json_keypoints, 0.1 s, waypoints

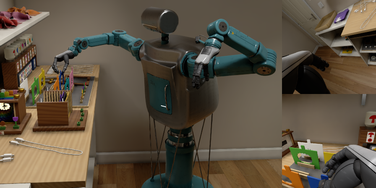R 524 -432 134, 36 61 -71, 86 -51 0, 15, tips 15 32 125, 24 61 125, 7 62 125. L 297 469 246, 0 0 -100, -91 -42 0, 96, tips 15 12 123, 21 -106 124, 4 -106 125. Base. Camera 1285 1536 638, -53 -80 -30, -84 55 1
{"right": {"points": [481.7, -504.9, 218.6, 509.5, -422.7, 133.9, 539.4, -440.3, 133.7], "thumb": [15.4, 31.9, 124.6], "index": [23.6, 61.4, 125.3], "middle": [6.7, 61.8, 125.1]}, "left": {"points": [297.3, 469.5, 365.7, 244.5, 444.8, 245.8, 349.6, 493.8, 245.6], "thumb": [15.2, 12.0, 123.1], "index": [21.2, -105.7, 124.2], "middle": [4.1, -106.2, 125.3]}, "base": [0.0, 0.0, 0.000]}

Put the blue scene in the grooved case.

{"right": {"points": [482.1, -504.3, 214.9, 510.0, -422.4, 130.0, 539.8, -440.1, 129.7], "thumb": [15.5, 32.0, 124.6], "index": [23.6, 60.4, 125.3], "middle": [6.7, 62.4, 125.2]}, "left": {"points": [296.0, 469.2, 364.9, 242.9, 445.5, 245.0, 348.6, 493.3, 244.9]}, "base": [-0.1, -0.1, 0.000]}
